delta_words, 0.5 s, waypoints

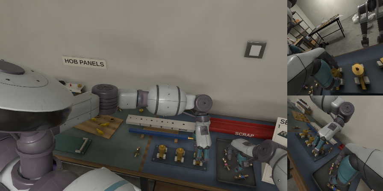R 372 857 656, -8 99 9, -19 -11 98, 28, tips 21 24 153, 22 91 155, 9 54 93. L 237 896 737, -1 100 3, -12 -3 99, 32, tips 23 -31 153, 35 -81 154, 8 -85 155. Base. Camera 954, -2 59 81, 100 3 0

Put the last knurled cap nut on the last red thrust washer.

R up 1 close 1t500501500i500499500m500500500 L left 1 up 2 near 1 ccw 49 tipright 2 open 5t499502500i500497500m500497500 B500500500
